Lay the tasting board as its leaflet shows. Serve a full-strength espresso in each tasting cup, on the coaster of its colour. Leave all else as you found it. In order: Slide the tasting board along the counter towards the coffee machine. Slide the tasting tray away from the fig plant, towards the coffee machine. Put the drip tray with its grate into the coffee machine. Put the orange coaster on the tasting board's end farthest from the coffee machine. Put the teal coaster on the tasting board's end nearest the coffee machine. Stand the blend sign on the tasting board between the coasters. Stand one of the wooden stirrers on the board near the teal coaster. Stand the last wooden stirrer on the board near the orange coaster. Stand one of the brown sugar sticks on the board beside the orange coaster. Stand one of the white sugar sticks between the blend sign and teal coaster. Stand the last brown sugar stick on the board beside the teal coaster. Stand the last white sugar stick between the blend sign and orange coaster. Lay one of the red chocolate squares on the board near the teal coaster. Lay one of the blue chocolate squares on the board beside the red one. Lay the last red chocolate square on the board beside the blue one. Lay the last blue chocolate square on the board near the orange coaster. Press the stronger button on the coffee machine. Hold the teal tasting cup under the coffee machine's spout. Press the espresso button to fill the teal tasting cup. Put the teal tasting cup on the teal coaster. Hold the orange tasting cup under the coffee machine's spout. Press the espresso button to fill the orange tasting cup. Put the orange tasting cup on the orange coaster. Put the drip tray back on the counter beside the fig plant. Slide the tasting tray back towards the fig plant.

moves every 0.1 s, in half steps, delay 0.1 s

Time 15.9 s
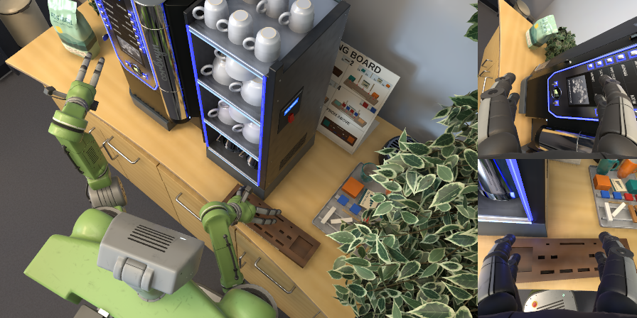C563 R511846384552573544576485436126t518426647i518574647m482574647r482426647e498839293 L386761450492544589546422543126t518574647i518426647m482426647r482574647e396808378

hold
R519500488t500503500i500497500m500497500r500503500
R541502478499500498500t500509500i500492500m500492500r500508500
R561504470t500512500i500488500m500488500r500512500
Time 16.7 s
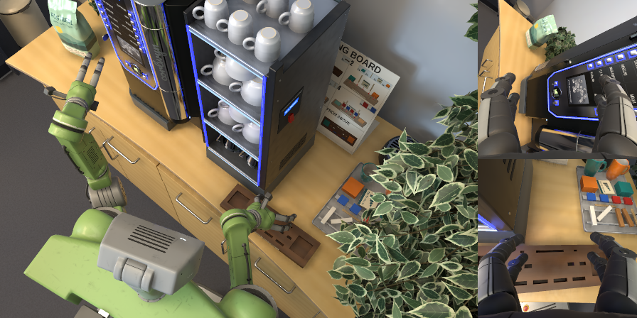C563 R531848379553573543575483436099t518441647i518557647m482557647r482443647e501842287 L386761449492544589546422543126t518574647i518426647m482426647r482574647e396808378

R606512526t500506500i500489500m500489500r500511500
R604512533499500496500t500507500i500490500m500490500r500510500
R603512536t500508500i500496500m500496500r500504500
R602512538t500509500i500496500m500496500r500504500
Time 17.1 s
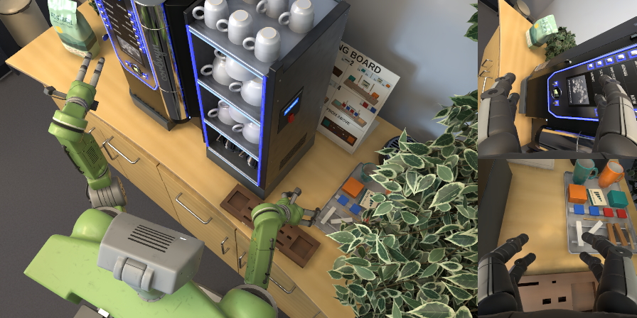C563 R557852386554574541575481437076t518451647i518543647m482543647r482457647e504843296 L386761450492544589546422543126t518574647i518426647m482426647r482574647e396808378

R602512538501500497500t500501500i500499500m500499500r500501500
R602512538t500504500i500487499m500487499r500513499
R600512537501500497500t500500499i500499500m500499500r500501500
R594510533499500498500t500504500r500499500
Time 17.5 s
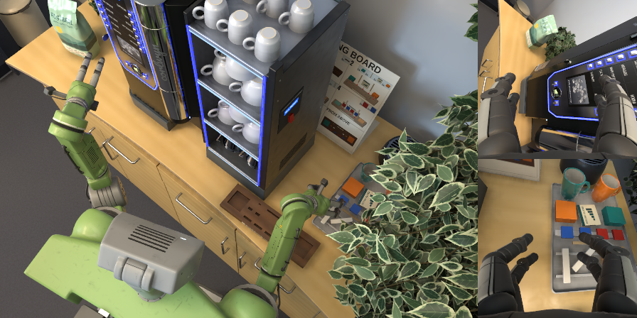C563 R579855395554573541575480436064t518456647i518536647m482536647r482464647e513842307 L386761450492544589546422543126t518574647i518426647m482426647r482574647e396808378

R582508531t500503500i500505500m500505500
R567508526501500497500
R549506518
R527502509
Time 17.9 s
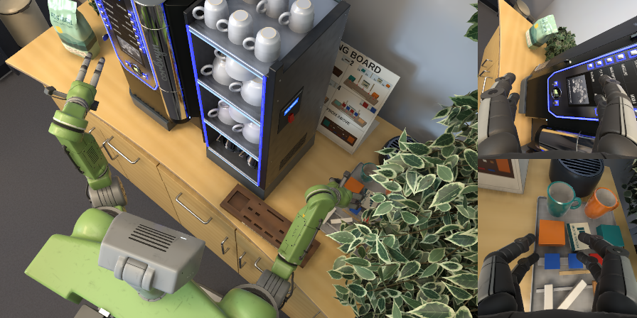C563 R593857400555573540574479436066t518459647i518541647m482541647r482460647e520839315 L386761450492544589546422543126t518574647i518426647m482426647r482574647e396808378

hold
L499498496
hold
hold
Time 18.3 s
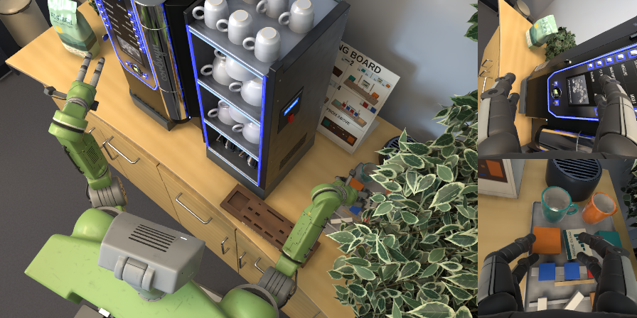C563 R595857401555573541574479436066t518459647i518541647m482541647r482460647e521839315 L386761450492544589546422543126t518574647i518426647m482426647r482574647e396808378

hold
R498514501
R496528501
R496530500
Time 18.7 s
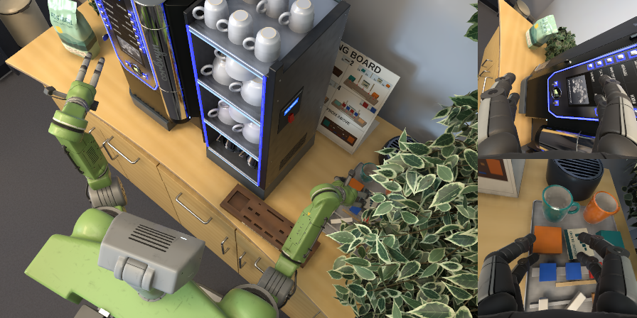C563 R594861402555573541574479436066t518459647i518541647m482541647r482460647e520840315 L386761450492544589546422543126t518574647i518426647m482426647r482574647e396808378

R497524499
R494514502
R489504506500498500500
R481502512500496500500r500497500
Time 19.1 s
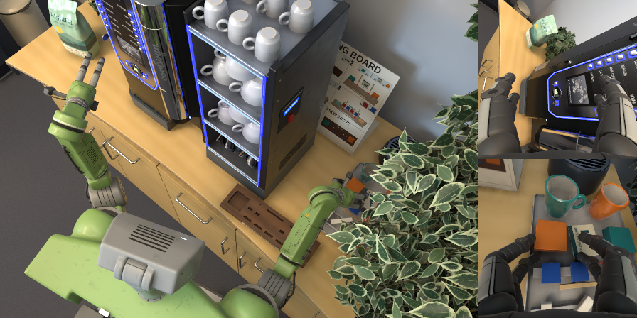C563 R593863402555573541574479437066t518459647i518541647m482541647r482464646e520841314 L386761450492544589546422543126t518574647i518426647m482426647r482574647e396808378

R474502516500496500500r500494500
R469502520500496500500r500491501
R464502524498494501500r500490501
R457502529498492501500r500489501
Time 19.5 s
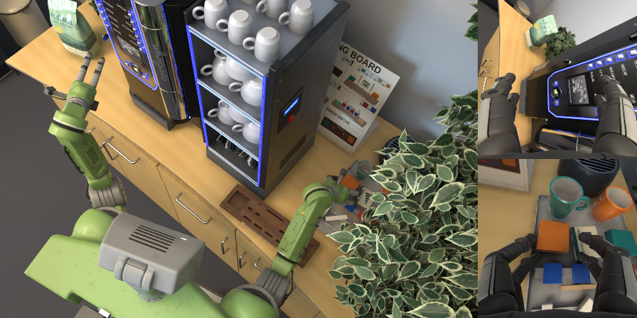C563 R586863407554573543577479440066t518459647i518541647m482541647r482464647e518841316 L386761450492544589546422543126t518574647i518426647m482426647r482574647e396808378

R453502533500492500500r500489500
R451504534500492500500r500488500
R449504534500492500500r500488500
R449504534500492500500r500489500
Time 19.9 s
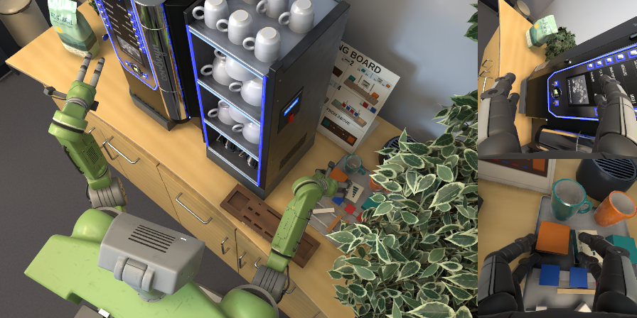C563 R578863414552573546580479444066t518459647i518541647m482541647r482461647e516840318 L386761450492544589546422543126t518574647i518426647m482426647r482574647e396808378

R451504534500492500500r500489500
R456504530500492500500r500489500
R461504527500494500500
R468504523498494501500
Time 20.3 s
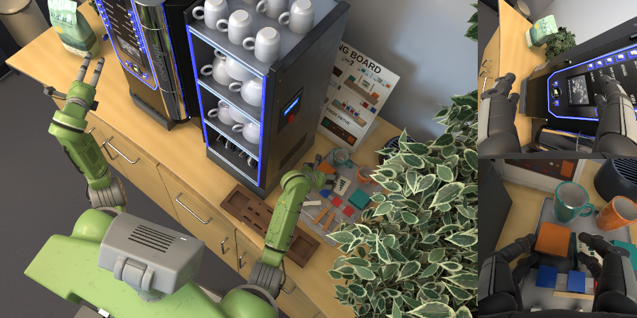C563 R569863421549572548583479448066t518459647i518541647m482541647r482459647e513840321 L386761450492544589546422543126t518574647i518426647m482426647r482574647e396808378

R472504517
R479504512501496502500
R485504510
R493498503500498500500
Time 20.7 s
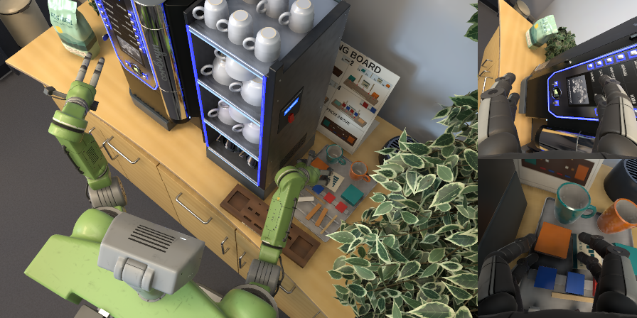C563 R564863424547573550584479450066t518459647i518541647m482541647r482458647e513839322 L386761450492544589546422543126t518574647i518426647m482426647r482574647e396808378

R500488496r500492500
R503472492
R505456490504504499500r500496499
R510446475508510499500r500504500
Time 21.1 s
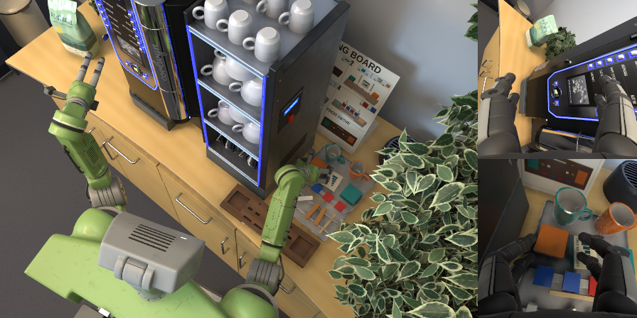C563 R564858423548572550584479450066t518459647i518541647m482541647r482451647e513838322 L386761450492544589546422543126t518574647i518426647m482426647r482574647e396808378

R515440460513514500500r500507500
R521432449515518501500r500507500
R526424443517520500500
R527422441519522499500
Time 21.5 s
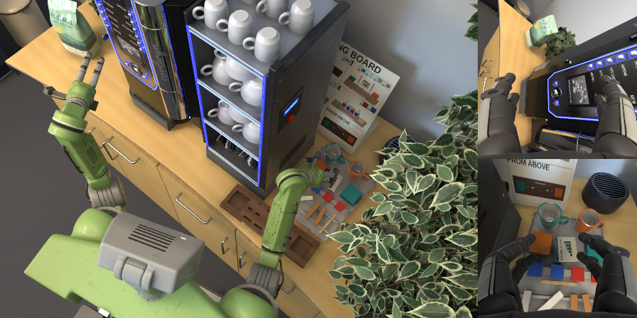C563 R569843414554566552577486438066t518459647i518541647m482541647r482458646e512838317 L385761450492544589546422543126t518574647i518426647m482426647r482574647e396808378

R527422441519522499500
R526424443519522499500
R524428446517522500500
R520436452515518501500
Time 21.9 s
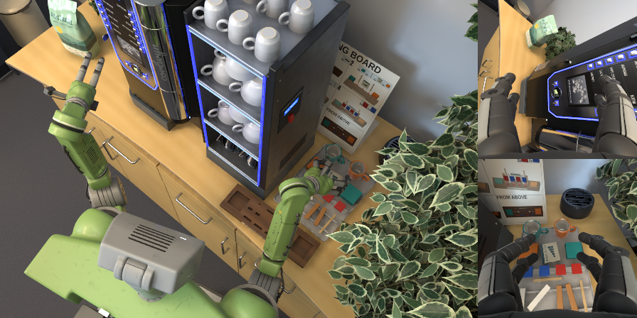C563 R574827402562559551566495425066t518459647i518541647m482541647r482459646e512837313 L386761450492544589546422543126t518574647i518426647m482426647r482574647e396808378

R517446459513514500500
R512468474506510500500
hold
hold
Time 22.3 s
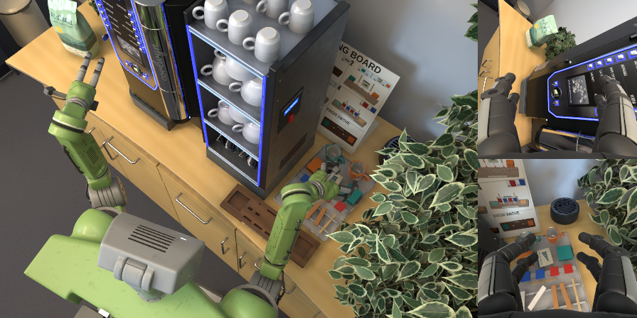C563 R577820396566556550561500421066t518459647i518541647m482541647r482459646e513836312 L386761450492544589546422543126t518574647i518426647m482426647r482574647e396808378

hold
B501500500
B508502500
B521506500
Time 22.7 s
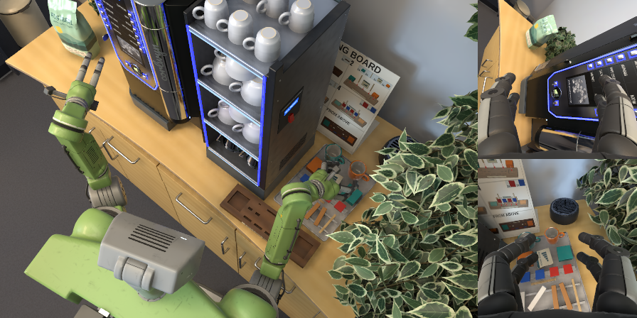C563 R577819397566556550561500421066t518459647i518541647m482541647r482459646e513836314 L386761450492544589546422542126t518574647i518426647m482426647r482574647e397808379

B532510501
B536511501
B532509500
B521506500
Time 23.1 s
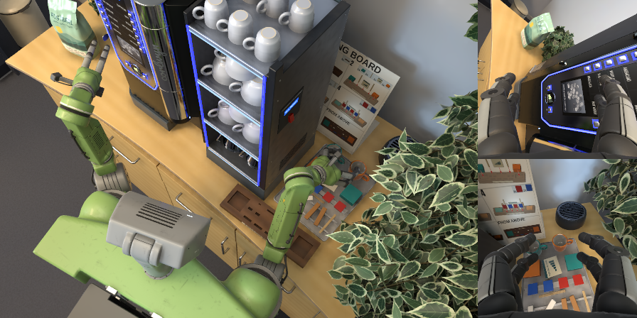C563 R580821416566557550561499421066t518459647i518541647m482541647r482459646e516836328 L389762469492545589546423543126t518574647i518426647m482426647r482574647e400808394

hold
hold
hold
hold
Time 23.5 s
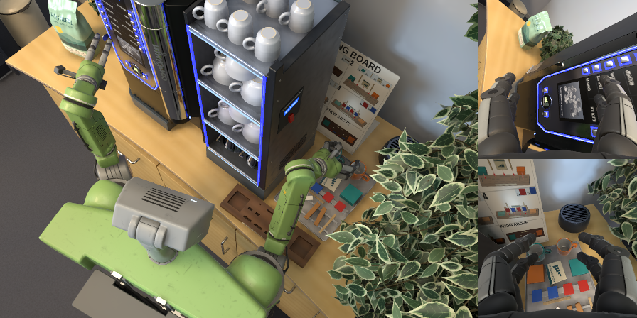C563 R579818412566556550561500421066t518459647i518541647m482541647r482459646e516836329 L388760464492543590546422542126t518574647i518426647m482426647r482574647e399808395

hold
hold
hold
hold
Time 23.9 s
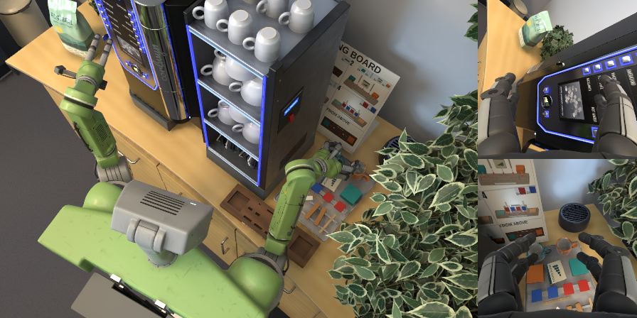C563 R580820415566557550561499421066t518459647i518541647m482541647r482459646e517836330 L389762468491545589546422543126t518574647i518426647m482426647r482574647e400808395

R498494490502500499500
hold
R501504497 L502502499
R503518501e501516502 L503516501e503516501
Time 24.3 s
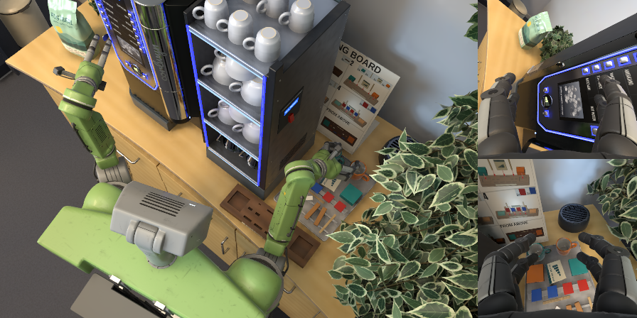C563 R580820414566556550561500421066t518459647i518541647m482541647r482459646e516836329 L389761466491544589546422543126t518574647i518426647m482426647r482574647e400808395

R503534501e501532502 L502534499e502534499
R501544497e500542500 L501544497e502546499
R499546496500500500500e499544498 L500546496e500548500
R499542496e501544502 L500542496e501544502
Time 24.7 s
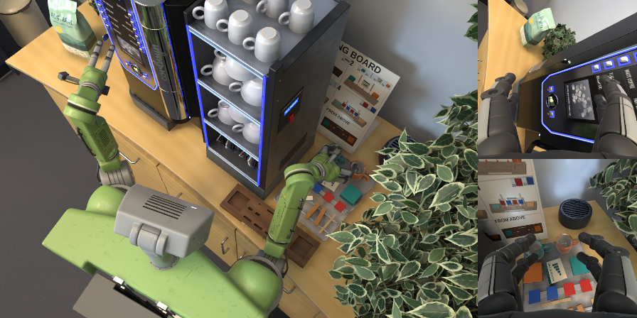C563 R580829414566556550561499421066t518459647i518541647m482541647r482459646e516844329 L389770467492544589546422543126t518574647i518426647m482426647r482574647e400817395

R500530496e502536506 L499530496e500532504
R501512497e503520507 L499512498
Re501504504
hold
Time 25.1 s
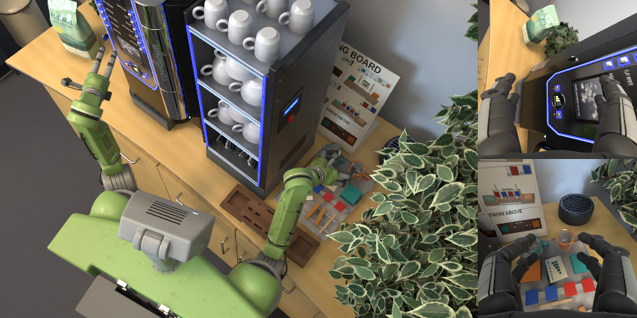C563 R580833414566556550561499421066t518459647i518541647m482541647r482459646e517849330 L389774467492544589546422543126t518574647i518426647m482426647r482574647e400821396

hold
hold
hold
Rt500490501i500509501m500509501r500491501
Rt500468498i500530498m500530498r500470498
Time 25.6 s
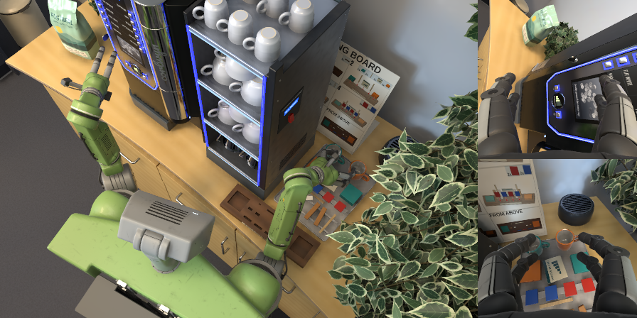C563 R580833414566556550561499421067t518458647i518542647m482542647r482458646e516849330 L389774467491544589546422543126t518574647i518426647m482426647r482574647e400821395

Rt500453488i500545490m500545490r500453490
Rt500455481i500549481m500549481r500455484
Rt500473484i500533483m500533483r500468483
Rt500487491
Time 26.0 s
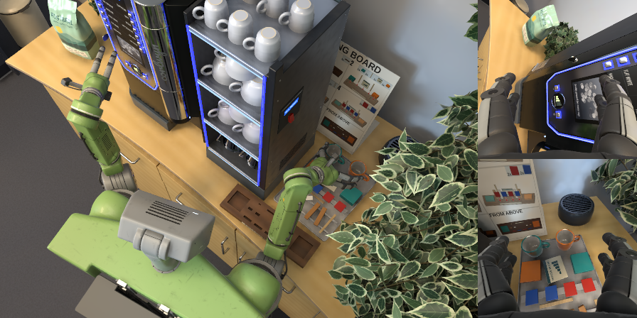C563 R580833414566556550561499421126t518408635i518592636m482592636r482409636e516849330 L389774467492544589546422543126t518574647i518426647m482426647r482574647e400821395

R501500497
Rt500497496
Rt500500498r500497498
hold
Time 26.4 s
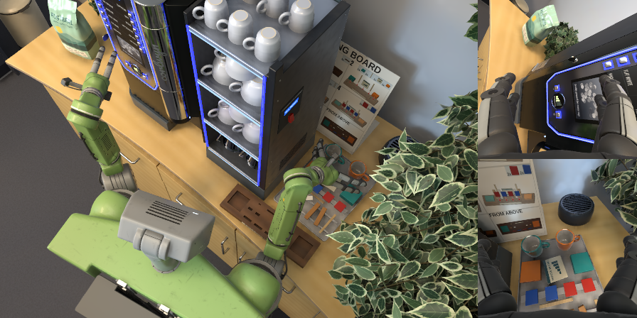C563 R580833414566556550561499421126t518400628i518600630m482600630r482400630e516849330 L389774467492544589546422543126t518574647i518426647m482426647r482574647e400821395

R510502498
R524506502502500499500
R541512506501500497500t500499500
R554516507503500497500
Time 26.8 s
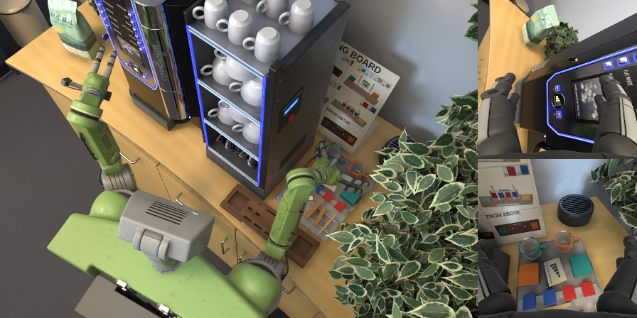C563 R585834415566556550561499421126t518399627i518600630m482600630r482398628e518850331 L389774467492544589546422543126t518574647i518426647m482426647r482574647e400822395

R567518509505500496500
R579522511505498496500
R590526513504498494500
R596528515506500493500
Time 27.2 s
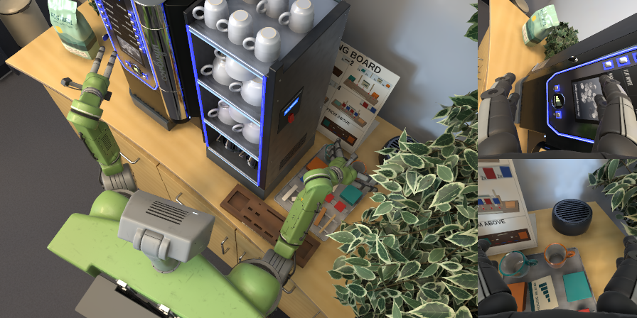C563 R604840419568552552561500421126t518399627i518600630m482600630r482398628e525850333 L389774467492544589546422543126t518574647i518426647m482426647r482574647e400822395

R596528515506500493500
R597530515504500494500i500504497
R597532513505500496500i500508494m500503498
R595534509i500515489
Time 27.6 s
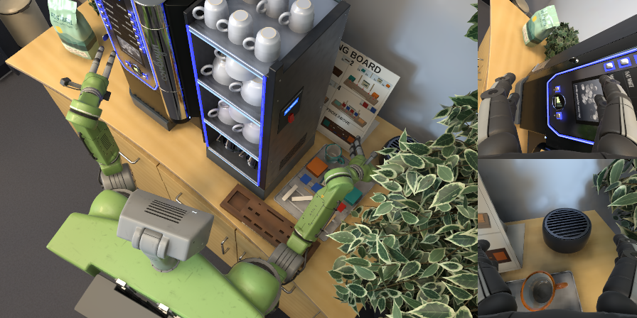C563 R622845425570548554562499421126t518399627i518584641m482601629r482398628e533849337 L388775467491544589546422543126t518574647i518426647m482426647r482574647e399822395

R586534508504502500500i500522484
R577534506i500529479
R562522505i500529475 L506496493
R544508503i500522478
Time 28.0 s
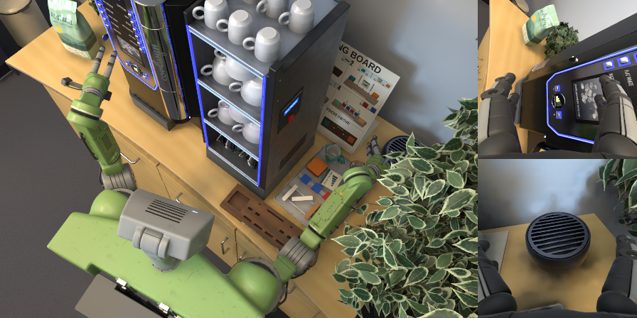C563 R637853428570548553561501420126t518399627i518600631m482603628r482398628e541846340 L390774467492544589546422543126t518574647i518426647m482426647r482574647e400822395

R525496499i500519480
Ri500515482
R505488492i500514483
hold
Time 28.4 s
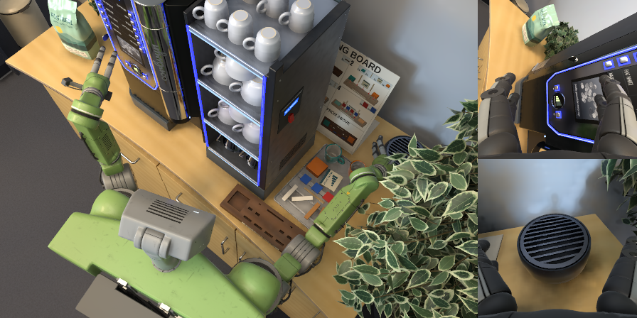C563 R638853429569548554561502421126t518399627i518604628m482603628r482398628e543845341 L389774467492544589546422543126t518574647i518426647m482426647r482574647e400822395

R507488491499502496500i500512484
R513494500i500512484
R519504512496504495500i500512484
R525512521496504495500i500510485
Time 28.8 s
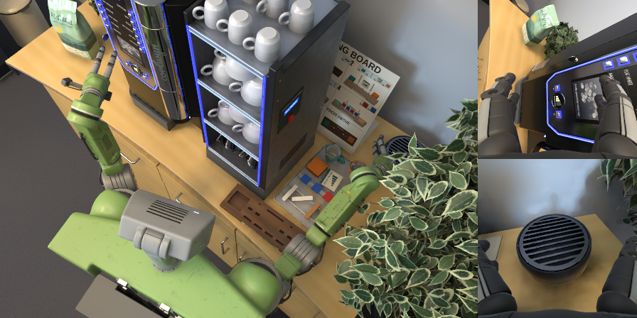C563 R640855431571548552559501419126t518399627i518607625m482603628r482398628e544844343 L389774467492544589546422543126t518574647i518426647m482426647r482574647e400822395

R527518526498504494500i500508486
R526520522i500506488
R522520513499502496500i500505489
R519520506i500504490
